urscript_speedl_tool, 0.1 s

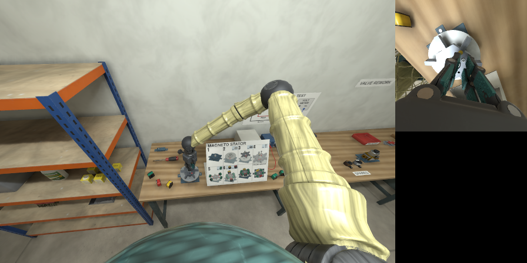R -49 786 523, 0 100 0, 64 0 77, 15. Base. Camera 874, 0 66 75, 100 0 0

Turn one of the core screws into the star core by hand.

speedl(in_tool([-0.004, 0.019, -0.001, -0.04, 0.01, -1.88]), a=5)
rq_move(221)
set_base([0.000, 0.000, 0.00])
